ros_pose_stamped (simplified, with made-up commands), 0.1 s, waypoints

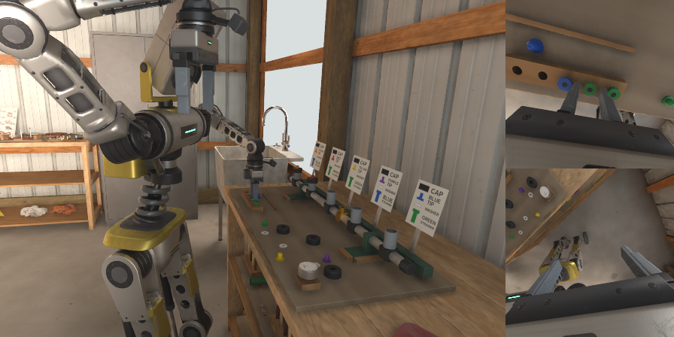R 256 -312 467, 0 0 -100, 0 -100 0, 110. L 224 405 63, 0 0 -100, 43 -90 0, 35. Base. Camera 482 -897 499, -19 95 -23, 98 21 2
right_pose: {position: {x: 0.2560, y: -0.3119, z: 0.4673}, orientation: {x: -1.000, y: 0.000, z: 0.001, w: 0.001}}
right_gripper: {position: 0.1100}
left_pose: {position: {x: 0.2238, y: 0.4055, z: 0.0633}, orientation: {x: -0.976, y: -0.219, z: 0.001, w: 0.000}}
left_gripper: {position: 0.0346}
base: {forward: 0.0000, left: 0.0000, turn_left: 0.000}

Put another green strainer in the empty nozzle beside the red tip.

right_pose: {position: {x: 0.2570, y: -0.3122, z: 0.4674}, orientation: {x: -1.000, y: 0.000, z: 0.001, w: 0.001}}
left_pose: {position: {x: 0.2238, y: 0.4055, z: 0.0617}, orientation: {x: -0.977, y: -0.214, z: 0.000, w: -0.001}}
base: {forward: -0.0003, left: 0.0000, turn_left: 0.000}
